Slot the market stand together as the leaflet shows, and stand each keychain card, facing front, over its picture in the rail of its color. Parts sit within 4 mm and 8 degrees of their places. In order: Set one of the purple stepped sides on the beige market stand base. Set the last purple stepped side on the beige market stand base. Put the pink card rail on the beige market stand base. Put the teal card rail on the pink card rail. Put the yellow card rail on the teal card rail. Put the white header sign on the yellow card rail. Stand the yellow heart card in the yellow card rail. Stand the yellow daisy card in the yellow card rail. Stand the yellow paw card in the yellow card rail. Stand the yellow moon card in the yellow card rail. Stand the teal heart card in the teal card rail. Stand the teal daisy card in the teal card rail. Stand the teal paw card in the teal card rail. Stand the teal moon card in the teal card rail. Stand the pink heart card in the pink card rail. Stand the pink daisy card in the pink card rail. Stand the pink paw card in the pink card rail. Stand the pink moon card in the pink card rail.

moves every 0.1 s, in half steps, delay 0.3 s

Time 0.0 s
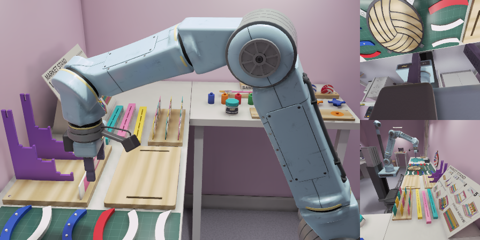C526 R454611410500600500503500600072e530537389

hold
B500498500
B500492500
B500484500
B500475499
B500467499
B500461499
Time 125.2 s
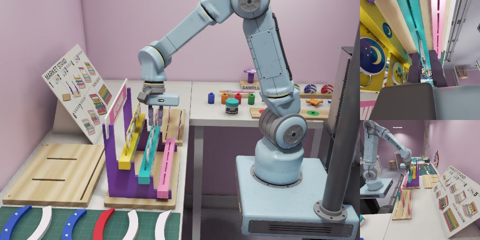C526 R477630509496597475600503496016e544534504

R496484515
R495470534
R499474566
R506488591
R510498606
R514502605
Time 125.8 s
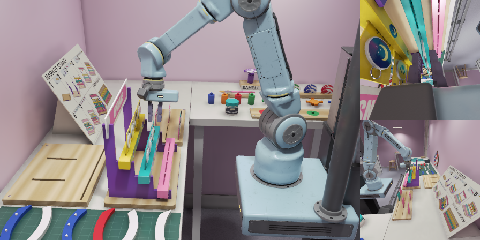C526 R477627513496597475600503496016e545534505

R522512602
R529520598
R538530594499500498500
R542536591
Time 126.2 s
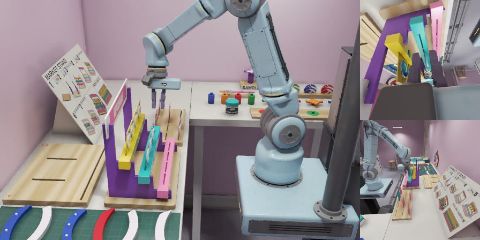C526 R479626534496597475600503496016e541535511

R544540592500500497500
R546540591500500497500
R545540586500500497500e464526545
R540540580500502497500e467526545
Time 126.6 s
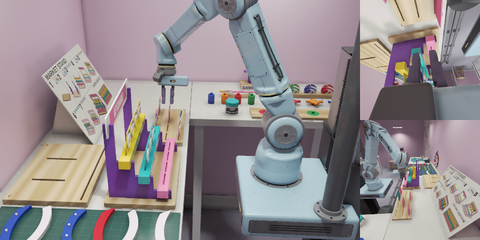C526 R486632555497597474600502496016e536537519

R525538556
R511534532
R503522510
R500508503
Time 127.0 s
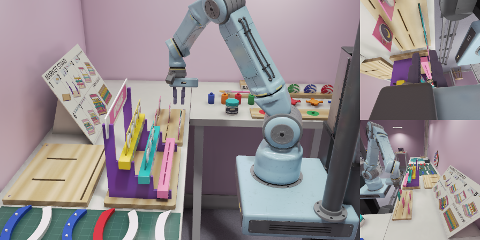C526 R495640574499597474600500496016e529543530

hold
hold
hold
hold
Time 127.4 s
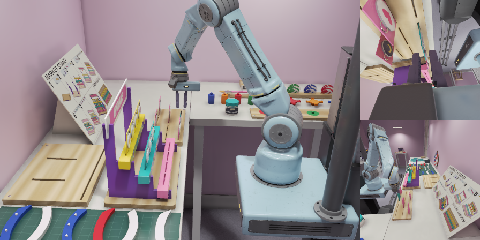C526 R497645578499597474600500496016e526545534

R502516499
R502530499502498499500
R502534499
R502528499
R503516500
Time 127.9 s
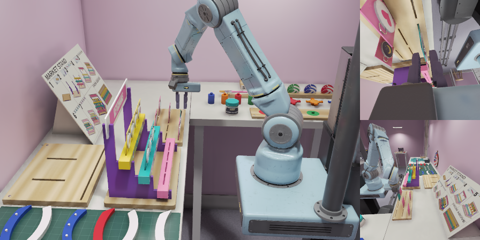C526 R497647578499597474600500496016e525545534

hold
hold
R500500500500500500484
hold
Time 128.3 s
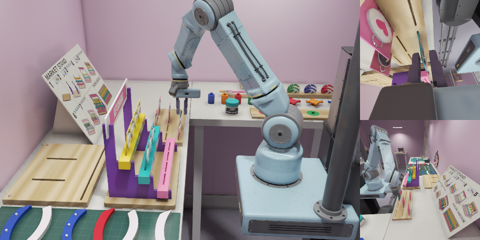C526 R497652578500597475600499496016e522548535

hold
hold
hold
hold
hold
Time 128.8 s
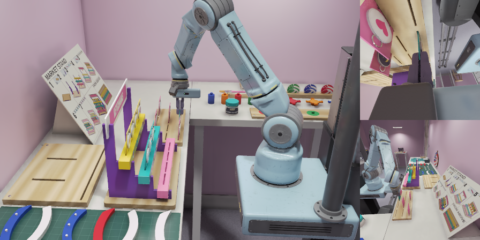C526 R497652578500597475600499496002e522548535

hold
R500478500
R500454500
R500430500
R499418498
